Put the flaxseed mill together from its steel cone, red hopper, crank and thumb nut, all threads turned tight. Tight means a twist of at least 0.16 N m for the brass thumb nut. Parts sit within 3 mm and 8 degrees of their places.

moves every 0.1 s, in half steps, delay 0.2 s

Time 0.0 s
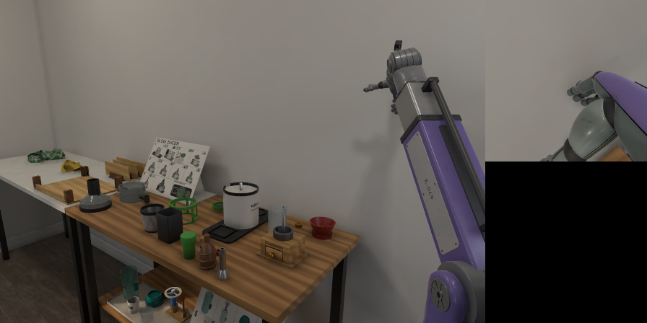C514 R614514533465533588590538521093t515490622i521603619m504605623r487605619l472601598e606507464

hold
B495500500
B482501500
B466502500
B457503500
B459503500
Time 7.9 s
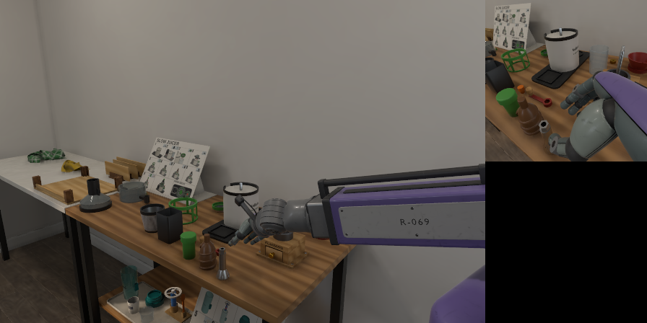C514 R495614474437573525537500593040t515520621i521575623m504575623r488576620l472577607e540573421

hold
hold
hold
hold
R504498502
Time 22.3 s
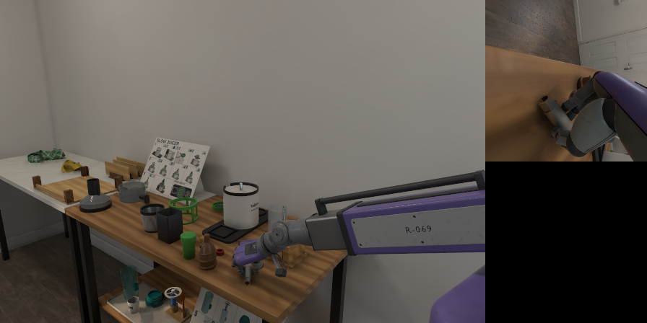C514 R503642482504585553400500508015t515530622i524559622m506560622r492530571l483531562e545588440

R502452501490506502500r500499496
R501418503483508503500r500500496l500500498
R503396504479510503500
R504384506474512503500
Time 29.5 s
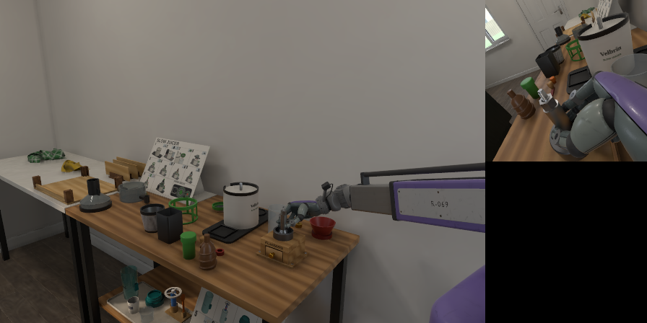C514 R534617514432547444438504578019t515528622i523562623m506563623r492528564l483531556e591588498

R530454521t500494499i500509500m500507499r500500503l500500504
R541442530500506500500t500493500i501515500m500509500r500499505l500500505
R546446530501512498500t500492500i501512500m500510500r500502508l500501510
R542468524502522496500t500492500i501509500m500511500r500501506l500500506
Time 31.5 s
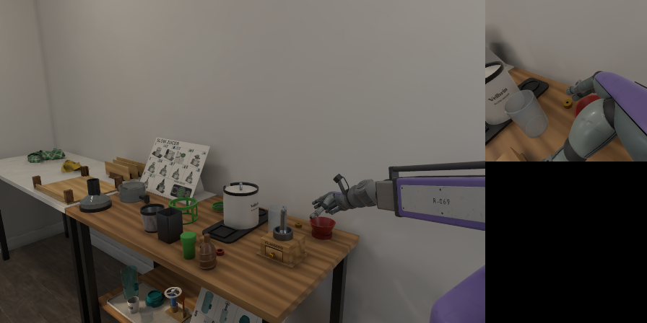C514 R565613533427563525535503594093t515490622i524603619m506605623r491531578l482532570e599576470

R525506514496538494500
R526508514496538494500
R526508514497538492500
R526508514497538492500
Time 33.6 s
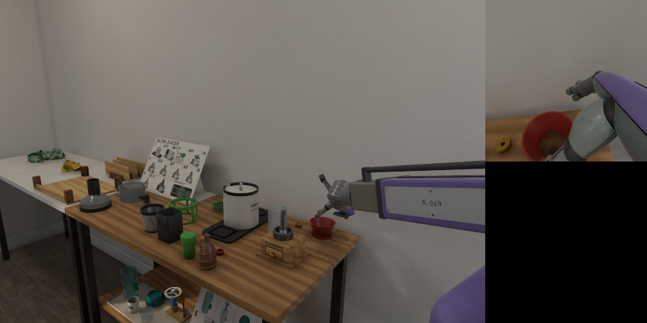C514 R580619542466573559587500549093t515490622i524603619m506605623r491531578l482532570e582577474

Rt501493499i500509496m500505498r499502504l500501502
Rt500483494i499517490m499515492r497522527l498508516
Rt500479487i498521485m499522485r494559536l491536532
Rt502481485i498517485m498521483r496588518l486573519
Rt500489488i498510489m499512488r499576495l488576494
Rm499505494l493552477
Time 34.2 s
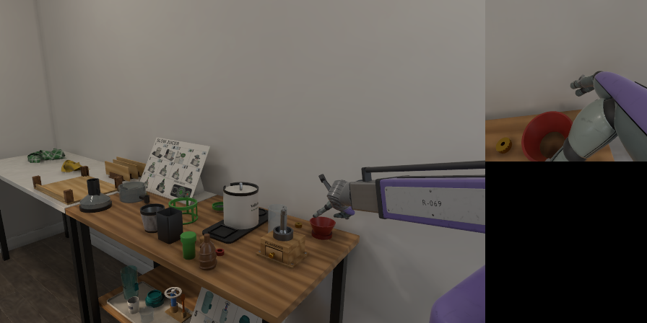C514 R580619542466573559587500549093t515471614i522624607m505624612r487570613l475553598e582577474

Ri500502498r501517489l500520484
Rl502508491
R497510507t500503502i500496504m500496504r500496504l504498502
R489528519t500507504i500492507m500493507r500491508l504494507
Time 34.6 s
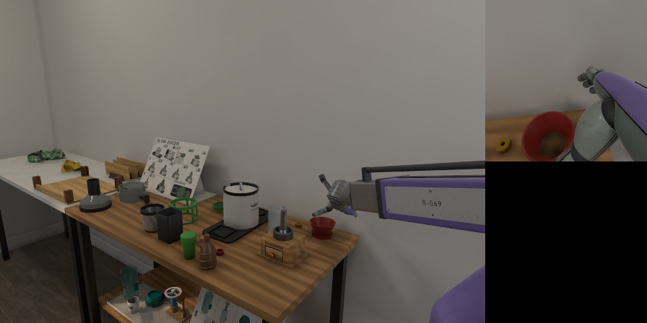C514 R580619542466573559587500549093t515463605i521631599m504632603r487631600l467620582e582577474

R485544528t500508507i500489509m500490509r500488510l503491509
R485546528t500509508i500489509m500489509r500488509l501492508
R487542523t500512508i500489508m500489508r500495504l500497503
R491534515t500506504i500494504m500494504r500496503l500497503
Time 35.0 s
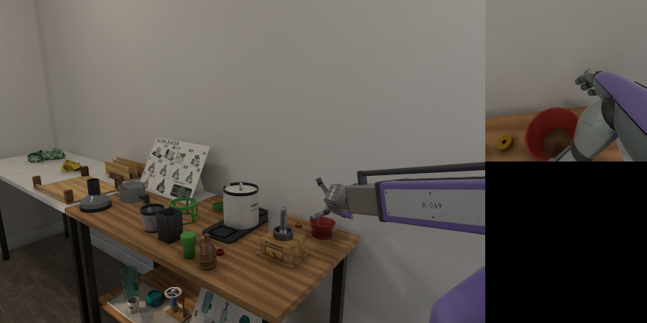C514 R578625547466573559587500549093t515470610i521621608m504623611r487621609l471614589e580584479

R496528509i500496502m500496502r500497502
R497530505t500500499m500498501
R498524504t500501499
Rt500503501i500501500m500501500
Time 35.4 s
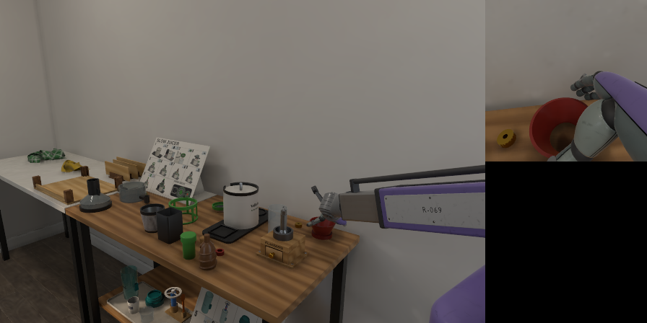C514 R576633550466573559587500549093t515478617i521613613m504615617r487615614l471610593e578590482

Rt500506503i500497502m500498501
Rt500501500i500500501m500500501
hold
Rt500499500i500498501m500499501r500499501l500499501
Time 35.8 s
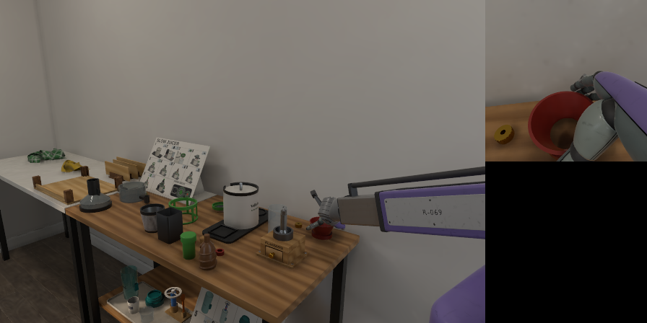C514 R576635550466573559587500549093t515482618i521612615m504613618r487614614l471609593e578592482

Rt500504502i500494503m500495502r500496503l500496503
Ri500492504m500493503r500495503
Rt500504502m500494503r500494503l500495503
Ri500499500m500496502r500494503l500494504
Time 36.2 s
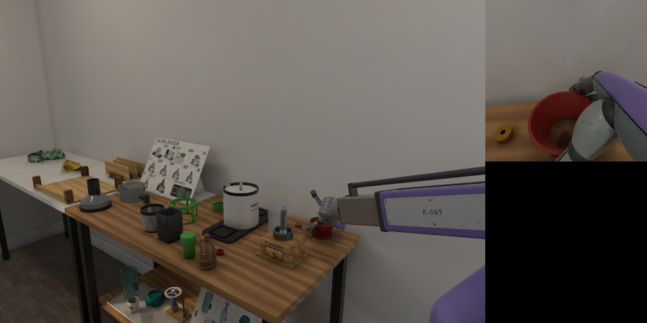C514 R576635550466573559587500549093t515484619i521607617m504609620r487611617l471606595e578592482

Rt500502501m500496501
Rt500502501m500496500r500496501
Rt500504502m500496501r500495500l500498501
Rt500504502i500501500m500494501r500495500l501497502
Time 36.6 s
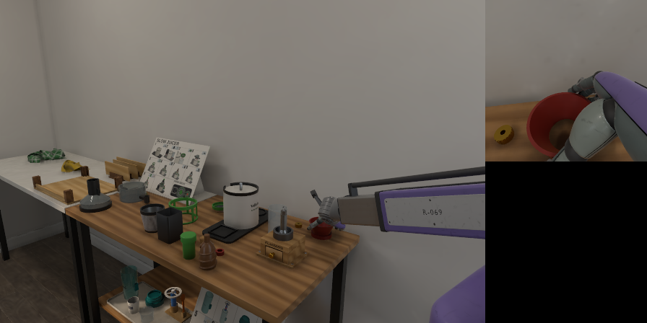C514 R576635550466573559587500549093t515487620i521606617m504604622r487605619l471601599e578592482

Rt500504501m500494500r500495500l500499501
Rt500504501r500495500
Rt500503500m500496500r500495500l500499501
Rt500505500m500495500r500495500l500497502
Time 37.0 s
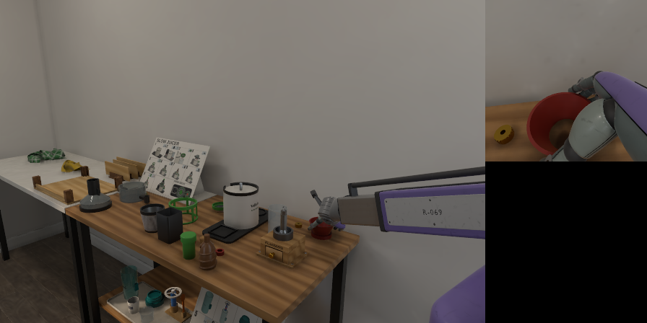C514 R576635550466573559587500549093t515492622i521607617m504597623r487598620l472599600e578592482

Rt500499499m500495500r500495500
Rt500498500m500495500r500495500l500496502
Rt500502500i500498500m500499500r500502500l501498501
Rt500508501i500496501m500499500
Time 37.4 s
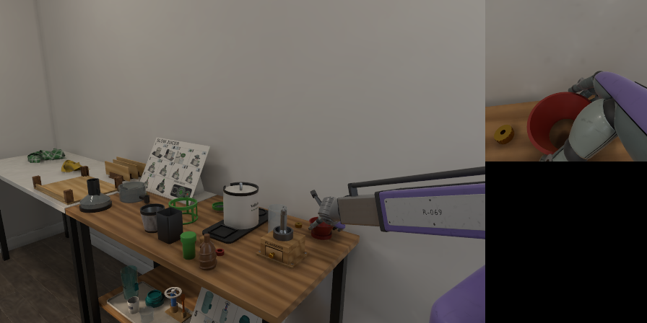C514 R576635550466573559587500549091t515493622i521606617m504592623r487591620l472594602e578592482

Rt500513501i500494502m500498500
Rt500512501i500495502m500496500
Ri500495502m500494500
Rt500511501i500494503m500493500r500499500l500499500
hold
Ri499493502
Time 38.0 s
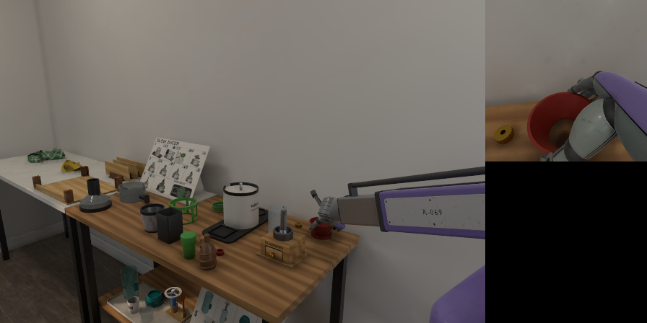C514 R576635550466573559587500549085t515498622i522604618m504592623r487595620l472594602e578592482

hold
R500484500
R502454501500500500500
R494424493
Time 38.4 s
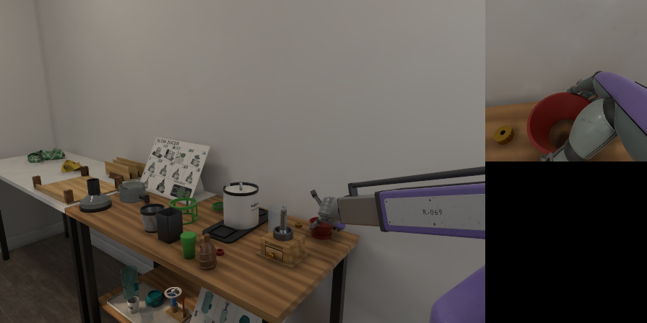C514 R576635550466573559587500549085t515498622i522604619m504592623r487594620l472593602e578591482

R482406481500496500500
R463406465500492500500
R448416451500490500500
R437426442502488501500
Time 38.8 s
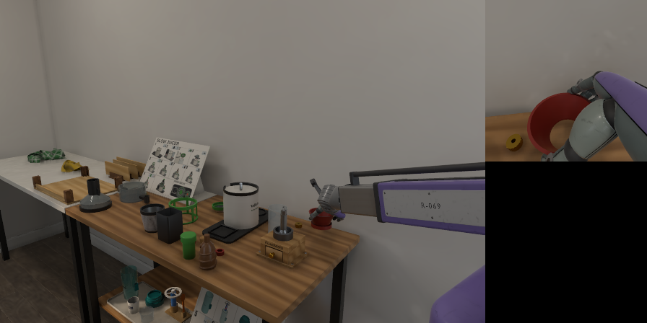C514 R573620548465573559586500551085t514498622i522603619m503592623r487594620l472593602e576576478

R431432439502486501500t501511501i499495502
R431432439500486500500
R431430439500488500500
R431430439500488500500
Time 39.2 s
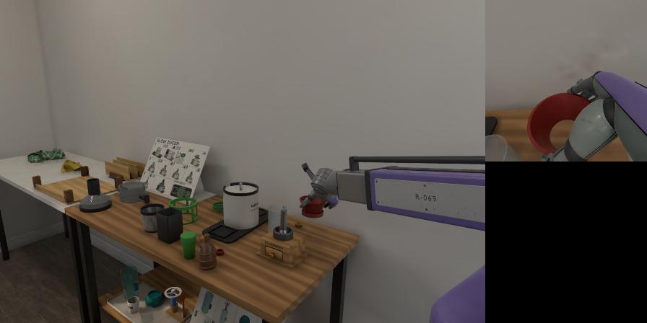C514 R560605536461573556582500558085t515498622i521604619m503592623r487594620l472593602e568564466

R431432439501486503500
R431440439501486503500
R432454437500486500500i498495501m502494500
R439488445500488500500
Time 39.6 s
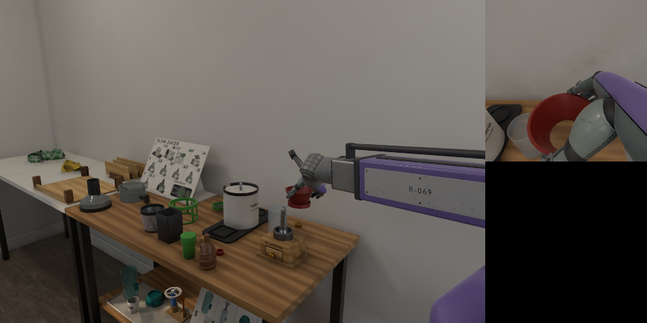C514 R545591523456573552576500565085t515498622i521604619m503592623r487594620l472593602e560553455

R460534464
R479570484499496502500
R495584496
R501580498
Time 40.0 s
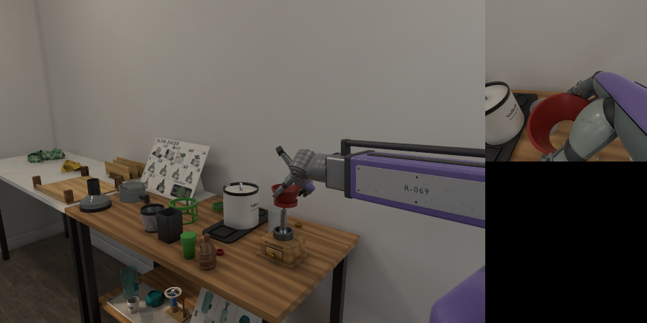C514 R534592514453573550572500569085t515497622i521604619m504592623r487594620l472593602e555557448

R504570497
R504548497
R503522499
R503502499500500500500
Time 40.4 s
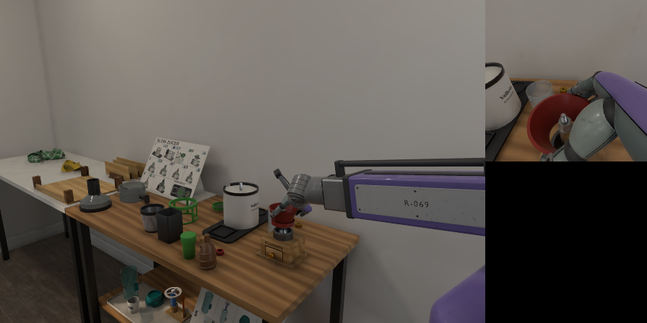C514 R534608513452573549572500570085t515497622i521604619m504592623r487594620l472593602e555569448

hold
hold
R503502499503500499500
R503508499504500500500
R503512499
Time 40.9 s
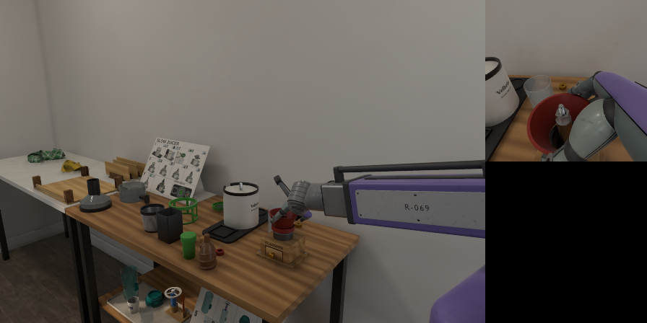C514 R534610513452573549572500570085t515497622i521604619m504592623r487594620l472593602e555570448

R503512499
R502512501i499496501
R502510501
R503506499
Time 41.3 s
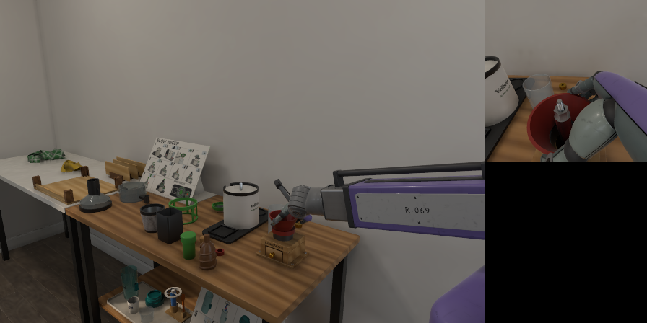C514 R534613513452572551572498570085t515498622i521604619m504592623r487594620l472593602e555573448

hold
hold
R503500499500500500500
hold
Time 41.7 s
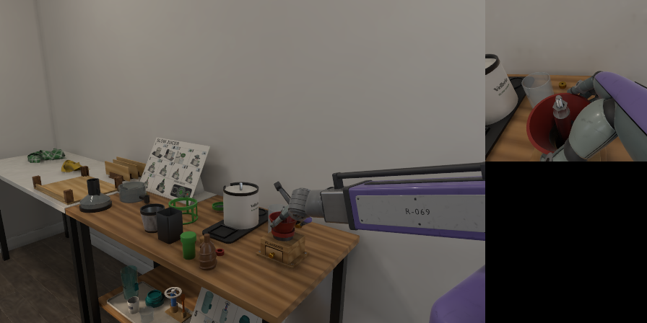C514 R534614513452572551571498570086t516497622i522604619m504592623r487594620l472593602e555574448

hold
R500500500t500506501i499498501m500497500
Rt499500500i499500500m499500500
Rt500499500i500501500m500501500r500501500l500501500
R502500501l500501499
Rt500499500i500501499m501501500r500502500l500502499
Rt500499500m500501500r500502500l500502499
Rt500494500i499505496m500505500r500506500l500506497
Rt500490498i499508494m500512499r500507500l500510494
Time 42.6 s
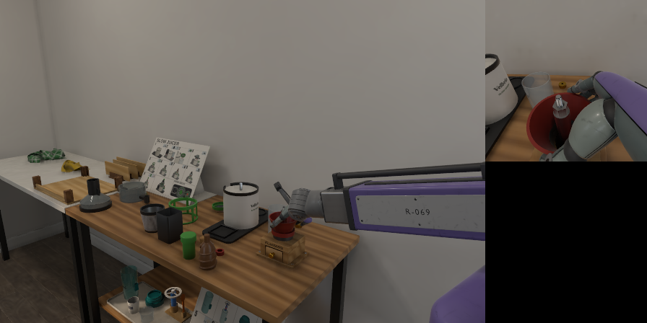C514 R534614513452572551572498570089t516495622i522606618m504593623r487595620l472595602e555574448

Rt500487495i500512491m500517496r500513497l499514491
Rt499491496i500508495m500514496r500513495l499514490
Rt499496497i500503498m500508496
Ri500498501l500505496
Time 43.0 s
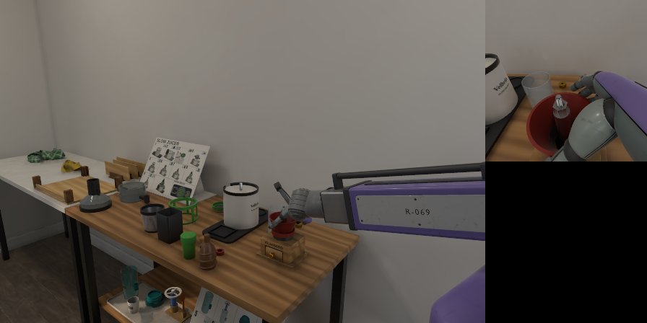C514 R534614514452572551572498570093t516483619i521617611m504608621r487607618l472608594e555574448

R504486497t500501500i500497502
R504462495i500497502l500499500
R507440494i500497502l500499501
R508428493i500497502l500498502
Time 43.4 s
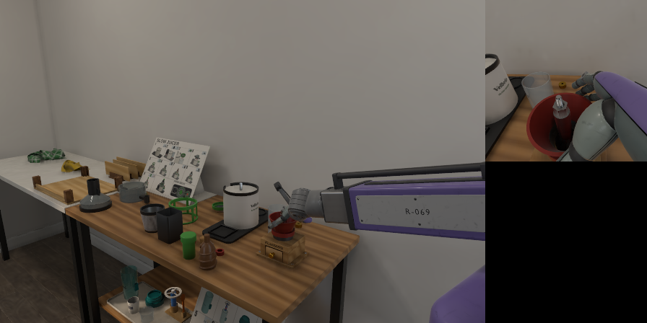C514 R534611513452572551572498570093t515482617i521615612m504613618r487613615l471614589e555571447

R508432493i500497502l500498502
R507442494l500498502
R505460498l500498502
R503480499l500498502
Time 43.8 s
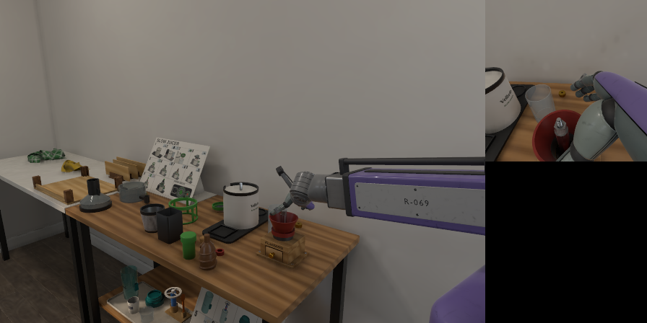C514 R535599512452572550572498570093t515482618i521612614m504613618r487613615l471612591e557560446

hold
hold
hold
R490502502500490496500
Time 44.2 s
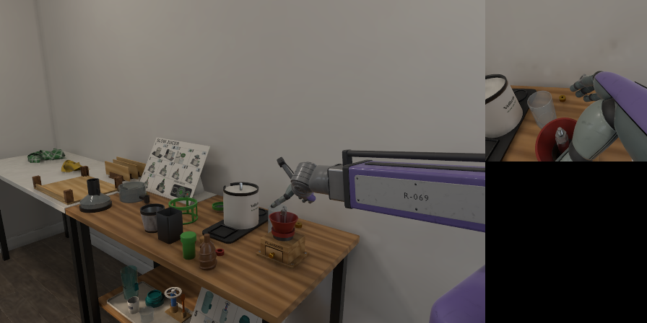C514 R536595512452572551572498570093t515482618i521612614m504613618r487613615l471610593e557558445

R475506506499480493500
R465510508500470491500
R458512509499464488500
R456514510500462487500
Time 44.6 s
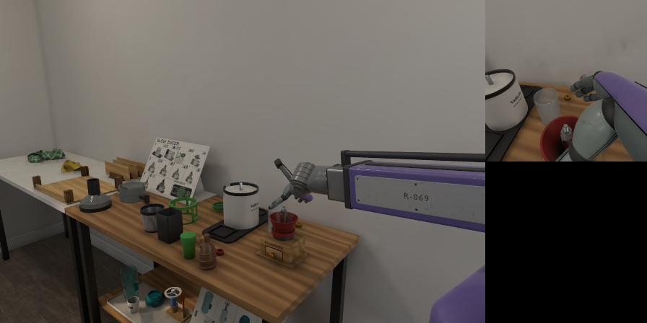C514 R531597512450574544562496578093t515482618i521612614m504613618r487613615l471610593e556559447

R454514509499462488500
R454514509497462488500
R454514509497460488500
R454514509499460488500
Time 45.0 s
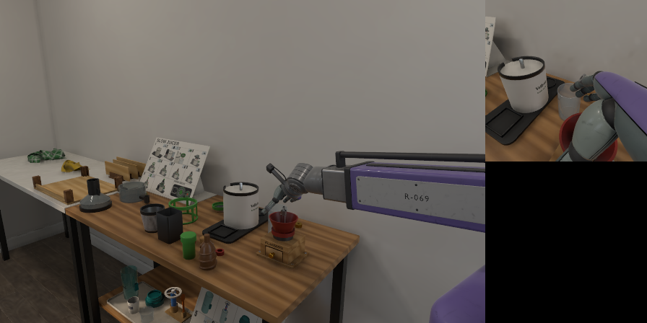C514 R521600514447580529539492592093t515482618i521612614m504613618r487613615l471610593e554560453

R454514509499460488500
R452514508498462486500
R452514508500462487500
R452514508501460489500
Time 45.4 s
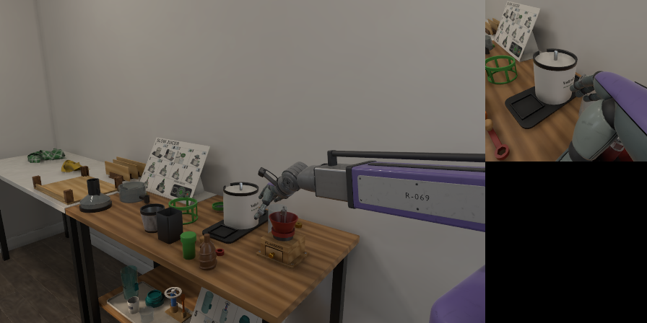C514 R511604516449585514511491599093t515482618i521612614m504613618r487613615l471610593e551561461

R452514508502460490500
R452514508505460489500
R452514508507462490500
R453514507507462490500
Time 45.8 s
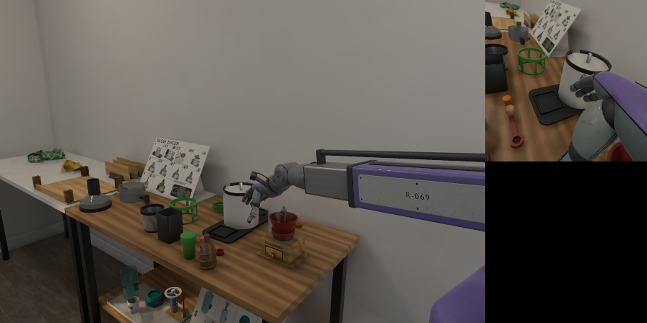C514 R501607517455589502482489598093t515482618i521612614m504613618r487613615l471610593e546563469

R453514507509462491500
R451516506509460491500
R451516506508460493500
R451514506508462493500
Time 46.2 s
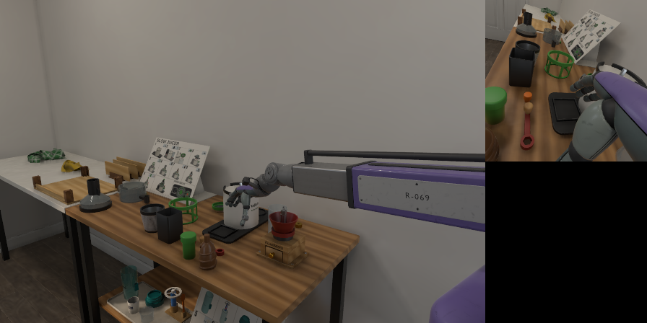C514 R490611519462593496455486588093t515482618i521612614m504613618r487613615l471610593e539565478

R453514507509462491500
R451514506509462491500
R451516506508462493500
R455526506508464493500
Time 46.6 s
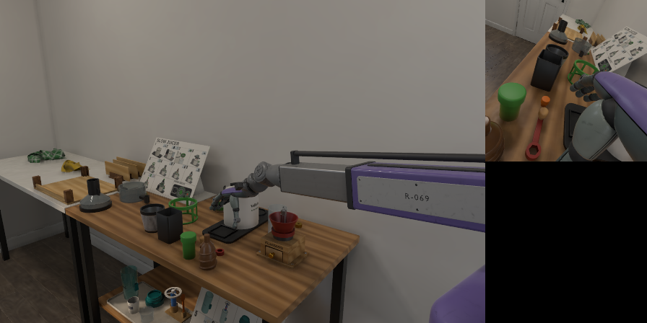C514 R480614520471595492432485572093t515482618i521612614m504613618r487613615l471610593e531567486

R463540505508468493500
R477550502504482495500
R491550500502494501500
R503532499
